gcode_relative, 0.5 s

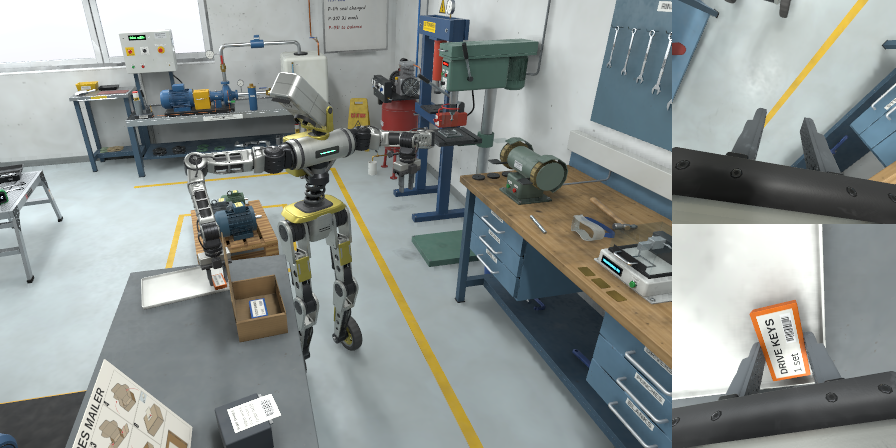R 190 -566 19, 0 0 -100, 17 99 0, 45. L 330 245 227, 0 0 -100, 0 100 0, 40. Base. Camera 1679 -1029 1007, -74 50 -46, 57 82 -3

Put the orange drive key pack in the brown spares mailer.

T1 G91 G1 X0.6 Y3.0 Z53.6 A0.0 B0.0 C0.0 S36.6
